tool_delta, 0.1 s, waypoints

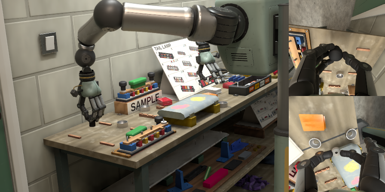R 290 463 2052, 9 99 -13, 59 -15 -79, 16, tips 0 -19 129, 23 77 145, 0 15 130, -23 77 145. L -236 465 1560, 0 100 1, -82 -1 57, 31, tips 0 22 144, 23 -15 144, 0 -27 147, -23 -14 145. Base. Camera 585, -2 25 97, 100 6 0

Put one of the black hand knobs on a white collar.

R503499500500500500485t500504497i500500500m500492495r500501500 L497500498500500500486t500487496i500502499m500518495r500502499 B500508500
